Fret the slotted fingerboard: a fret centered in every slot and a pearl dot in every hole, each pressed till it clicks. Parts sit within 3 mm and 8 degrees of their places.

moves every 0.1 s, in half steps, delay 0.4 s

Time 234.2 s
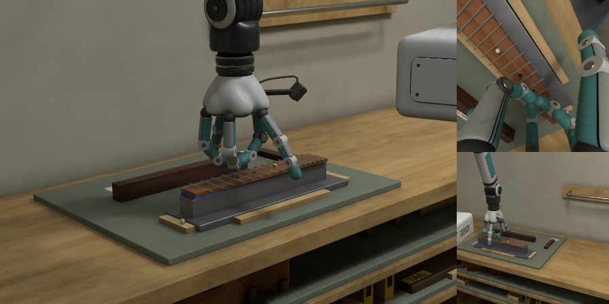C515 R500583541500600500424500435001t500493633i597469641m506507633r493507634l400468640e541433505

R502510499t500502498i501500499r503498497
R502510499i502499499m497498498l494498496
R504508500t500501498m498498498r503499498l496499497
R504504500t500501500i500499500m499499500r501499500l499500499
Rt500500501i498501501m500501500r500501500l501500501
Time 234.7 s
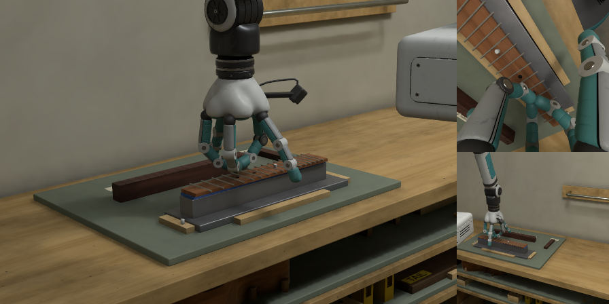C515 R500583541500600500424500435001t500493633i597469641m506507633r493507634l400468640e541434506

Rt500499500r499501500
Rm501501500
Rt500496500i504499497m502502500r499502500l495498496
Rt500493500i510497493m503505499r498505499l491497493
Rt500490500i511496492m504507499r496507499l493498494
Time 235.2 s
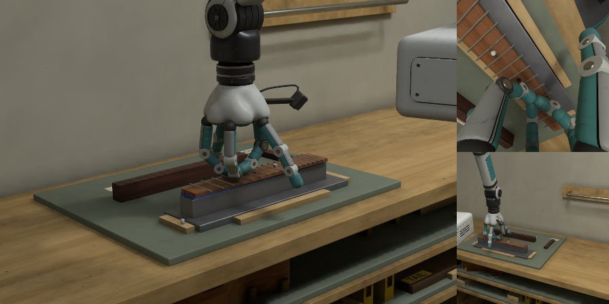C515 R501585541500600500424500435001t500493633i598468641m506507633r493507634l401468641e540435507

Ri510496493r497506499l488496490
Ri507497494m502504500
Ri505498496
Rl493498494
Rl496499496
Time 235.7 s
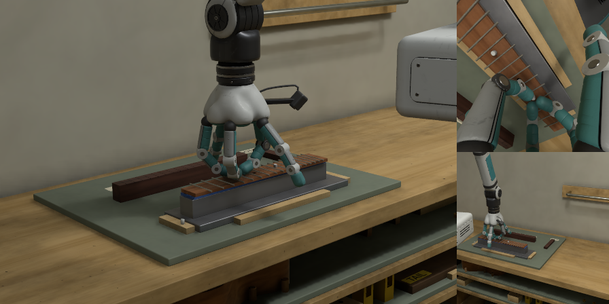C515 R501586541500600500424500435012t500486633i605466636m509511632r491511633l398467638e540435507

R502494499i501500499
R502488499
R503480501
R503478501
R503484501
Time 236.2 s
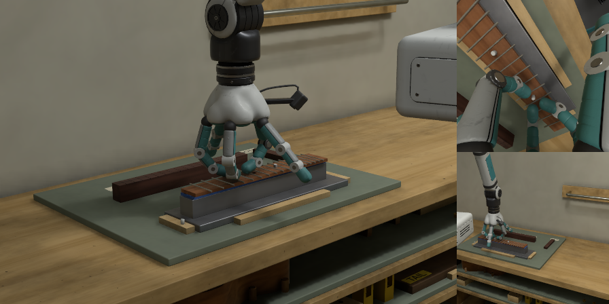C515 R501586541500600500424500435020t500482633i612463630m511515632r489515633l388464630e540435507

hold
hold
hold
R494498494
R488500488
